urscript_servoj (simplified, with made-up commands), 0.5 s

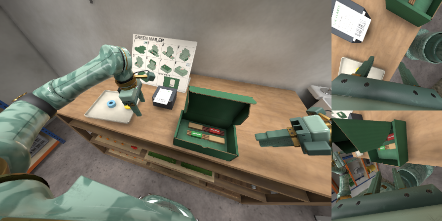R joints 32 58 -10 122 139 -105 76, 403 -223 972, 0 71 -70, 2 -70 -71, 30. L joints 66 51 -48 121 124 -128 29, 448 223 938, 8 -15 -99, -97 -23 -5, 69. Torso joints 267. Base. Head 17 50. Camera 170 22 1297, 61 19 -77, 29 -96 0
right: servoj([0.5593, 1.0037, -0.1719, 2.1244, 2.4188, -1.8409, 1.3273])
right: rq_move(184)
left: servoj([1.1492, 0.8973, -0.8344, 2.1193, 2.1695, -2.2371, 0.5016])
left: rq_move(94)
set_torso([0.267])
set_base([0.000, 0.000, 0.0000])
set_head([0.2955, 0.8721])

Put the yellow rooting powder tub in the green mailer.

right: servoj([0.5619, 1.0036, -0.1740, 2.1232, 2.4193, -1.8422, 1.3281])
right: rq_move(186)
left: servoj([0.9405, 0.9770, -0.5653, 1.7630, 2.0707, -2.1130, 0.0665])
set_base([0.000, 0.000, 0.0001])
